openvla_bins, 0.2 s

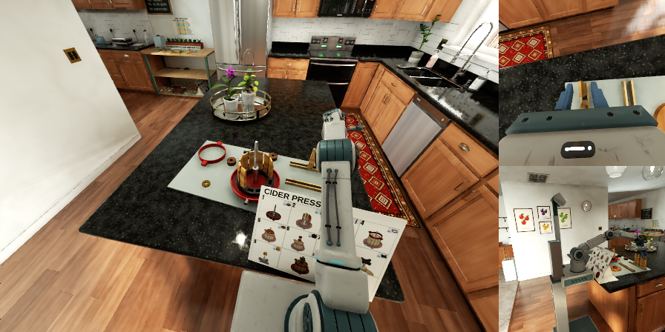R 475 -48 873, 49 72 48, -31 67 -68, 34. Base. Head 11 44. Camera 713, 0 -72 -70

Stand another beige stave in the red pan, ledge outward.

128 129 129 128 128 128 78 128 128 128 128 128
